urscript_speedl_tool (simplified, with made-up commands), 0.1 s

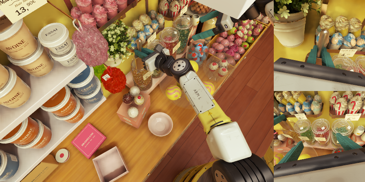R 230 576 609, -68 67 31, 41 0 91, 110. L -46 605 523, -61 35 71, 77 7 63, 16. Camera 934, -8 88 46, 100 9 0

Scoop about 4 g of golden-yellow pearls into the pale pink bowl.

right: speedl(in_tool([0.000, 0.000, 0.000, 0.00, 0.00, 0.00]), a=5)
right: rq_move(0)
left: speedl(in_tool([0.023, 0.001, -0.007, 0.00, 0.00, 0.00]), a=5)
left: rq_move(254)
